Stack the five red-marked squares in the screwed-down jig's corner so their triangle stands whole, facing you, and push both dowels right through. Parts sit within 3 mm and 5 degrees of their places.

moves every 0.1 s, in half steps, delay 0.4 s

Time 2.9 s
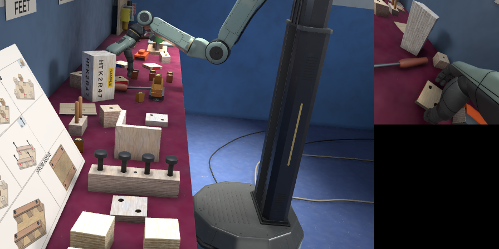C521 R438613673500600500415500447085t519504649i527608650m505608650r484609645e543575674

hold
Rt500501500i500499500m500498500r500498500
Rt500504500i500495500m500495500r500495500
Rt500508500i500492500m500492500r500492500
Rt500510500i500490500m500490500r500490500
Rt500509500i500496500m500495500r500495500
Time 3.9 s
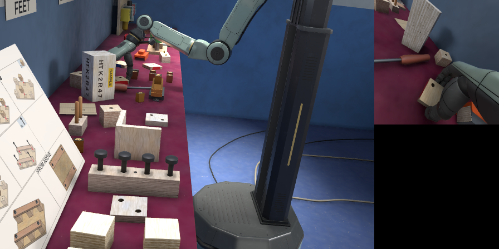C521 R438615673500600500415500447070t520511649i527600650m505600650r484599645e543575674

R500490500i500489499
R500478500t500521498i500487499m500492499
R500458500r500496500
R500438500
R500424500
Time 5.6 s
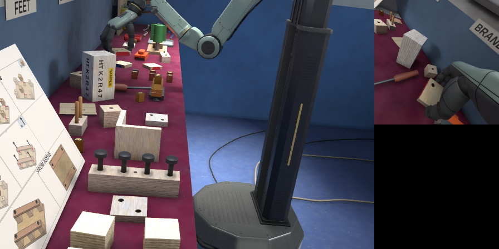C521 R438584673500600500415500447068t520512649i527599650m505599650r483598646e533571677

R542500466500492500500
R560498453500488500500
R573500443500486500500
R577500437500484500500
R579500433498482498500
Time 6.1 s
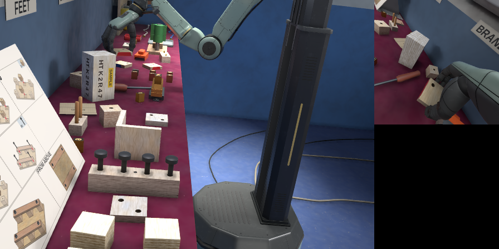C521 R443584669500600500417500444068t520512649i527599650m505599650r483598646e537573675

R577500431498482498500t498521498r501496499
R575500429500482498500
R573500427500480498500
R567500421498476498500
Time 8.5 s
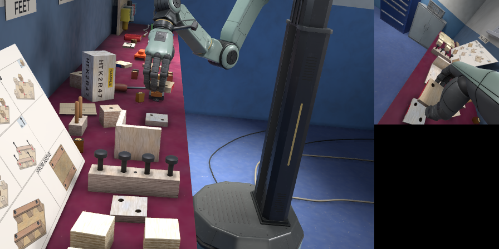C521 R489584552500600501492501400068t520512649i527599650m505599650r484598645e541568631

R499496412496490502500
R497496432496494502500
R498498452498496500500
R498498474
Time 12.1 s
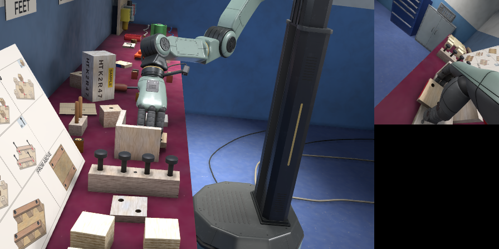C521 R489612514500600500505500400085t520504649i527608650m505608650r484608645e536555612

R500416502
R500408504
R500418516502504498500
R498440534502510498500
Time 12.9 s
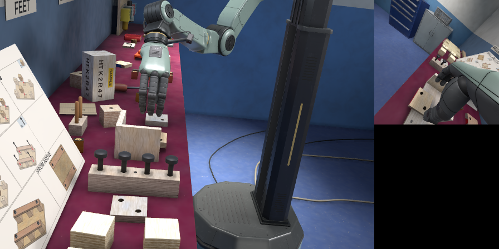C521 R488584520499600499499499400085t519504649i527608650m505608650r484608645e535555612

R491502604502530500500
R491504604502530500500
R491504604502530498500
R491504604502530498500
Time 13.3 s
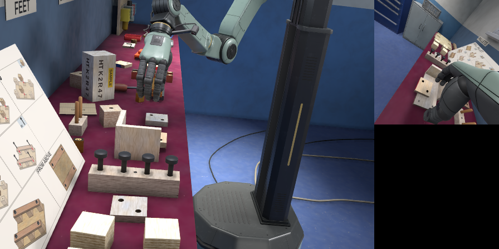C521 R487583539500600499480499402085t519504649i527608650m505608650r484608645e541566626

R491502604502530498500
R491502606502532500500
R491504606502532500500
R493504604502530498500
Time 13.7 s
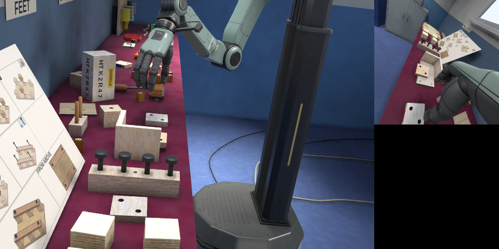C521 R485583564500600499455499411085t519504649i527608650m505608650r484608645e548574639

R491502604502530498500
R491502604504530500500
R491502604504530500500
R491502606502532500500
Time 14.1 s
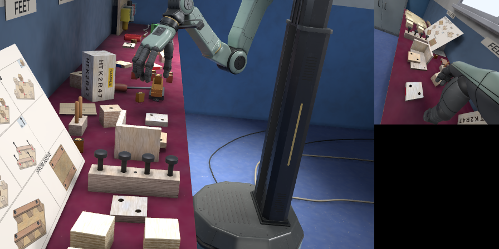C521 R483584585500600498438499422085t519504649i527608650m505608650r484608645e556578651

R491502604502530498500
R491504602502530498500
R493504592502528500500
R493502576502522500500
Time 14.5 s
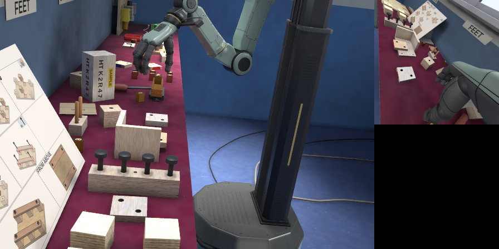C521 R481583608499600499421499439085t519504649i527608650m505608650r484608645e563581659

R495502556502516500500
R496502540502512500500
R498502524502508500500
hold
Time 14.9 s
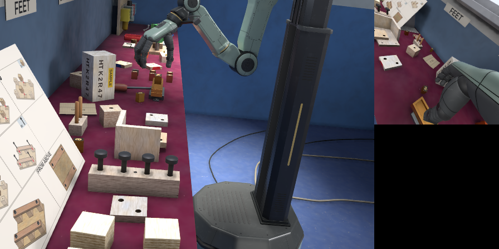C521 R480584628500600499410499456085t519504649i527608650m505608650r484608645e569581663

hold
hold
R498500514502504500500
R496500534500510500500
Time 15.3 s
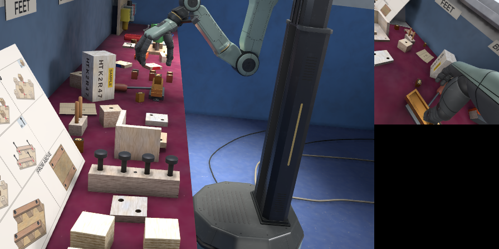C521 R479584634500600499408499461085t519504649i527608650m505608650r484608645e570582664

R495500558500516500500
R495500580500522500500
R493500594500528500500
R491500602502532500500
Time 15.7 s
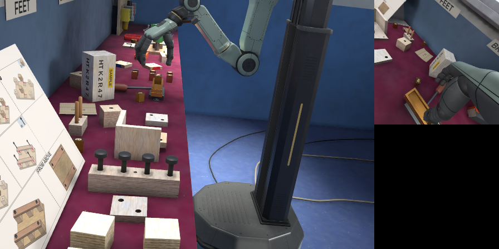C521 R479584637500600499406500465085t519504649i527608650m505608650r484608645e571582664

R491500606502532500500
R491500608502532500500
R491500608502532500500
R491502606502532498500
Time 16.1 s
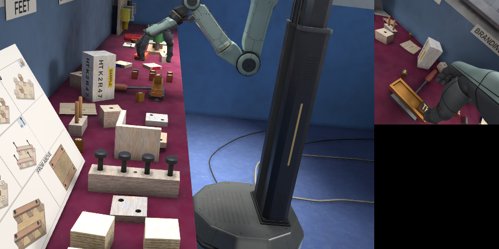C521 R477584660500600499401499487085t519504649i527608650m505608650r484608645e573582666

R491502606502532498500
R491500608502532500500
R491500608502532500500
R491500606502532500500
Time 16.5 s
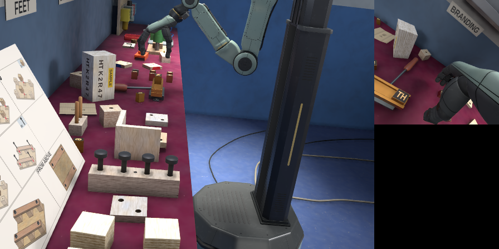C521 R475584684500600499401500512085t519504649i527608650m505608650r484608645e570582668

R491500606502532500500
R489500608504532500500
R489500608502532500500
R491500606502532500500
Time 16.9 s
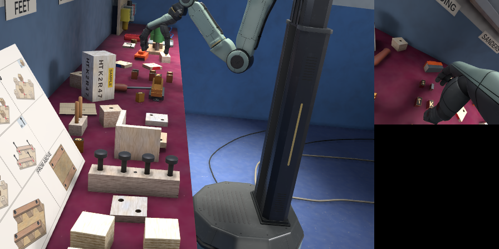C521 R474584705500600498406500533085t519504649i527608650m505608650r484608645e565581672

R491500606502532500500
R491500606502532500500
R491502602502530500500
R491508592504526500500
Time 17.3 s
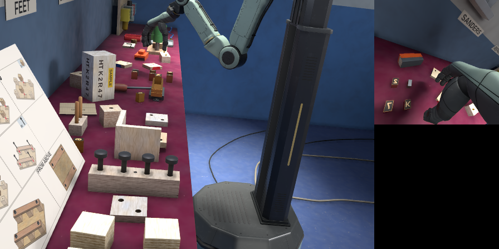C521 R472584732500600499418501557085t519504649i527608650m505608650r484608645e557579680

R491532568504520500500
R494556540502512500500
R498572518502506500500
R498578504
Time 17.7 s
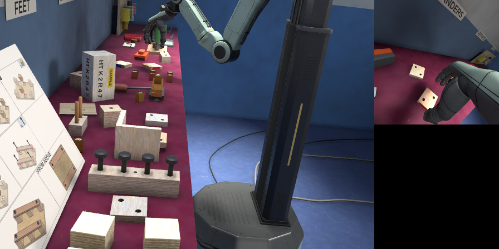C521 R470585751500600499431501572085t519504649i527608650m505608650r484608645e550575689

R498568498
R498552498
R500530498
R500512498
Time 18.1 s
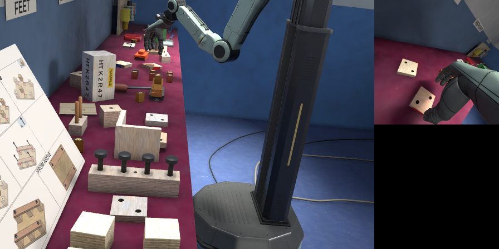C521 R470602757501600499435501576085t519504649i527608650m505608650r484608645e553576687

hold
hold
hold
R500508498500502500500
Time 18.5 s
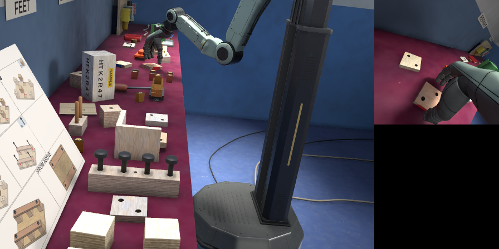C521 R469607757500600500435500576085t519504649i527608650m505608650r484608645e555577685

R498518498
R498528498500502500500
R498532500
R500528500500502500500
R500516500
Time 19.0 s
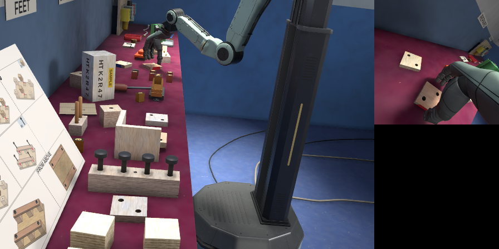C521 R469610757500600500436500577085t519504649i527608650m505608650r484608645e556578685

R500508498
hold
hold
Ri500499500m500498500r500498500
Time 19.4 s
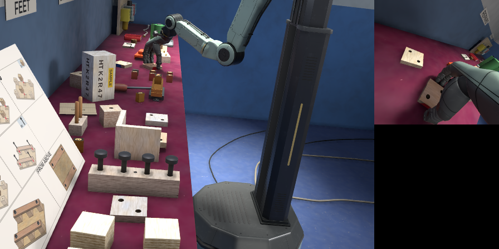C521 R469615757500600500437500578085t519504649i527608650m505608650r484608645e556578684

Rt500504500i500495500m500495500r500495500
Rt500507500i500492500m500492500r500492500
Rt500510500i500490500m500490500r500490500
Rt500509500i500495500m500495500r500495500
Rt500498500i500500499m501500500r500496500
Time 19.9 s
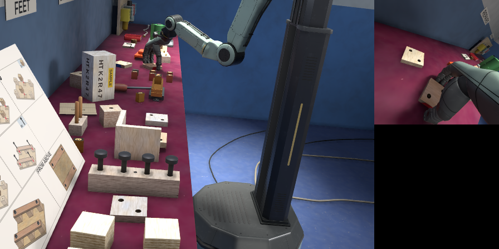C521 R469615757500600500437500577082t519505649i527606650m505606650r484606645e557578684

Rt500506500i500497500m500499500r500499500
Rt500515499i500492500m500496499r500498500
R500498500t501521498i500489500m500494499r500498500
R500488500r500497500
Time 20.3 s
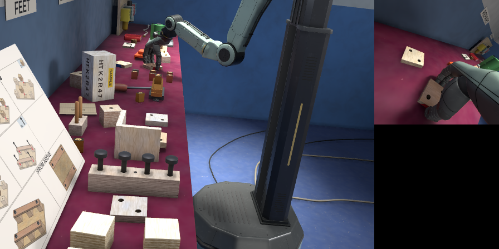C521 R469615757500600500437500577070t520510649i527599650m505599650r484598646e557578684

R500472500t500521498i500487499m500492499
R500448500
R500424500
R500408500
R502404502
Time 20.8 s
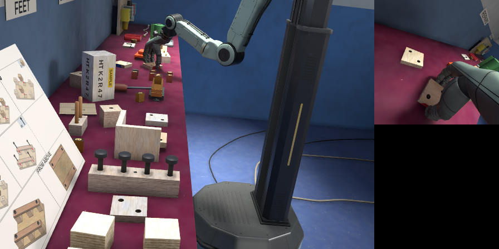C521 R469612757500600500437500578068t520512649i527599650m505599650r483598646e556578684

R512416504500502500500
R528434508500508500500
R556462519498514498500
R580484527498520498500
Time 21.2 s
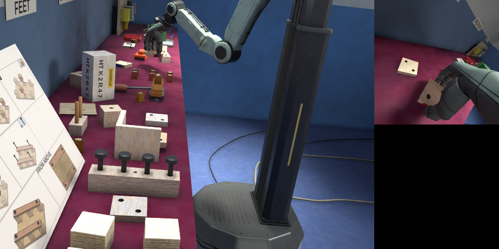C521 R469591757499600500437499578068t520512649i527598650m505598650r483598646e551576688

R592496529500522500500
R596500529500524500500
R598500529500524498500
R600500531500524498500
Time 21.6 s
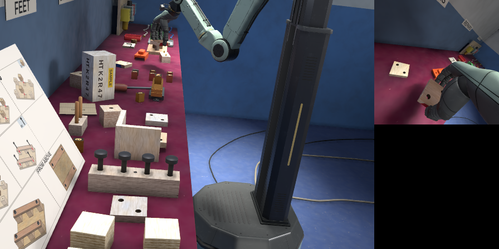C521 R481584760500600500445500584068t520512649i527598650m505598650r483598646e553576690

R598502531500524498500
R598502531500524498500
R598500531500524498500
R596500529500524498500t498521498
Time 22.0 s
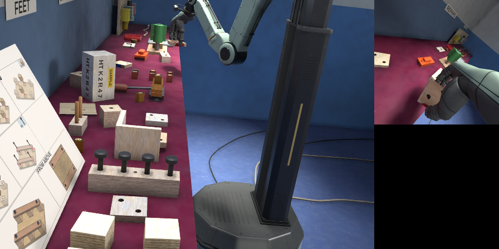C521 R503584767499600500461500592068t520512649i527598650m505598650r483598646e562578687

R590500527500524498500
R582502525500522498500
R562500521500516498500
R542500514500510498500
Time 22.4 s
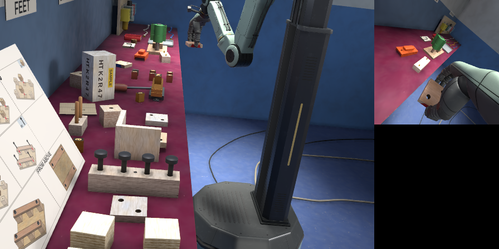C521 R527584775499600500481500598068t519512649i527598650m505598650r483598646e568579686

R522500508502506498500
R510500502
hold
hold
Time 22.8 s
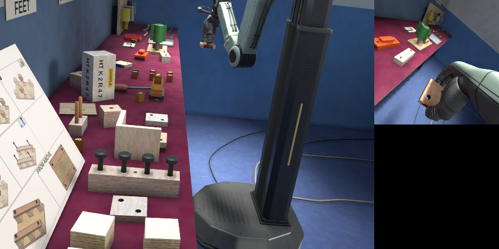C521 R539584778499600499491501600068t519512649i527598650m505598650r483598646e571580686

hold
B500500501
B500500504
B500500509
B500500514
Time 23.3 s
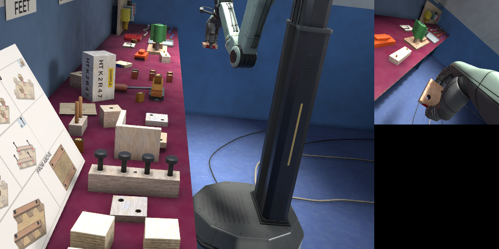C521 R540584779500600500492500600068t519512649i527598650m505598650r483598646e571580685

B500500519
B500500524
Rt501521498i499487499 B500500528
B500500531
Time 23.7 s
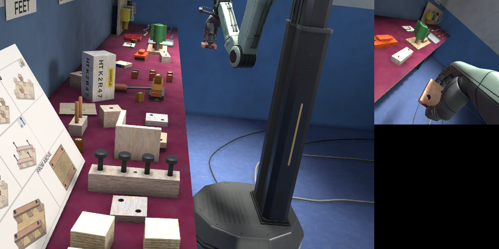C521 R537584777500600500490500599068t519512649i527598650m505598650r483598646e571580685

B500500535
B500500540
B500500544
B500500547
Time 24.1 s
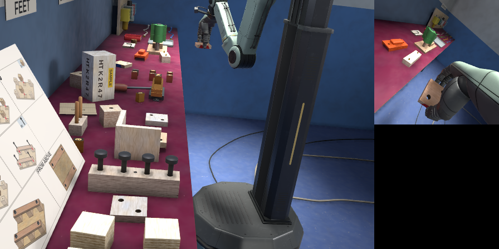C521 R527584771500600500480500598068t519512649i527598650m505598650r483598646e569580682

R498498498 B500500550
B500500553
R500500500 B500500556
B500500559
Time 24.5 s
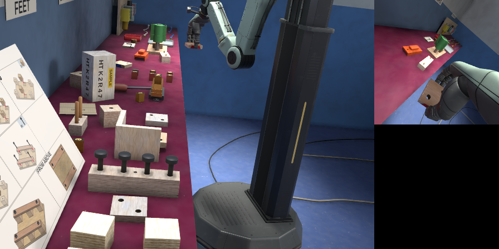C521 R515584761500600500469500595068t519512649i527598650m505598650r483598646e567580678

R500500500 B500500562
B500500563
B500500564
B500500566
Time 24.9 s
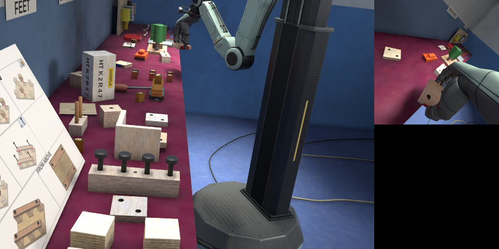C521 R499584745500600500453500588068t519512649i527598650m505598650r483598646e565580673

B500500568
B500500569
B500500569
Rt499521498m501493499r501497499 B500500569
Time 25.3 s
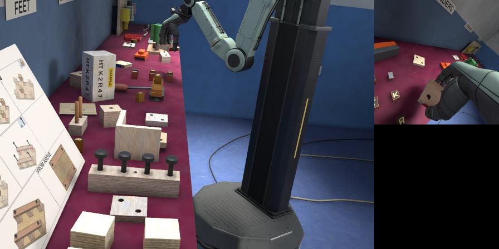C521 R484584720500600500434500575068t519512649i527598650m505598650r483598646e565580666

B500500569
B500500569
B500500568
B500500567
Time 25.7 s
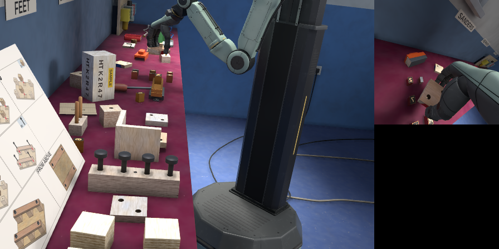C521 R475584694500600500419500559068t519512649i527598650m505598650r484598645e566580659

R500500500498500500500 B500500565
B500500564
B500500561
B500500559
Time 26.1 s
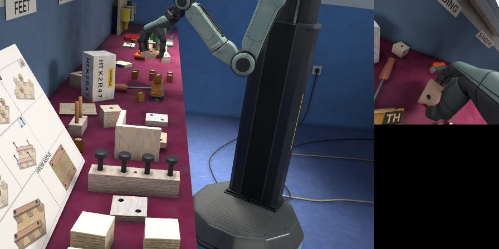C521 R472584671500600500410500543068t519512649i527598650m505598650r484598645e568580652

B500500557
B500500554
B500500551
B500500548
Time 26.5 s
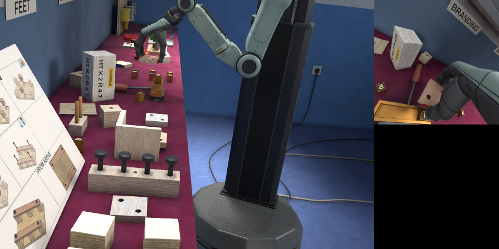C521 R474584644500600500403500523068t519512649i527598650m505598650r484598645e571580646

B500500544
B500500540
R500498502 B500500537
B500500533
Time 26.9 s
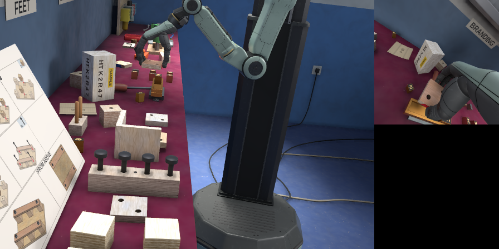C521 R478584626500600500400500509068t519512649i527598650m505598650r484598645e575580642

B500500528
B500500523
B500500519
B500500515
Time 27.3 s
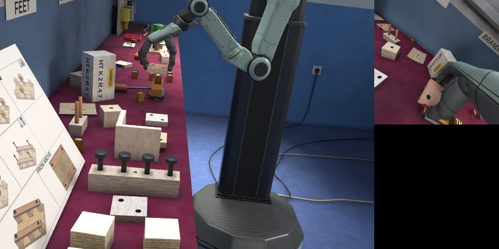C521 R484584612500600500400500496068t519512649i527598650m505598650r484598645e578580640

R500500502 B500500510
B500500506
B502500502
B507500500
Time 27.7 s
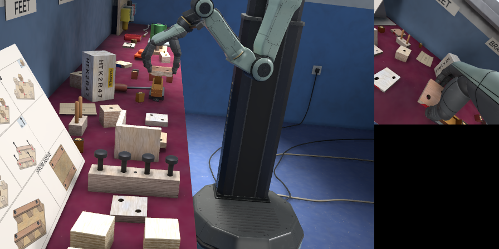C521 R487584606500600500400500491068t519512649i527598650m505598650r484598645e579580638

B515500499
B523500499
B531500499
B538500499
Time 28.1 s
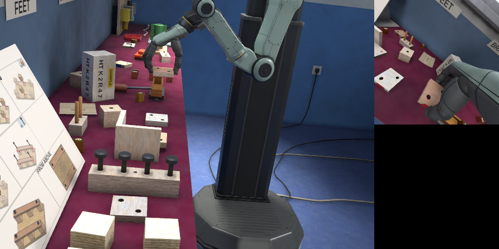C521 R488584604500600499401500490068t519512649i527598650m505598650r484598645e580580637

Rt501521498i500488499r500497500 B544500499
B549500500
B553500500
B557500500
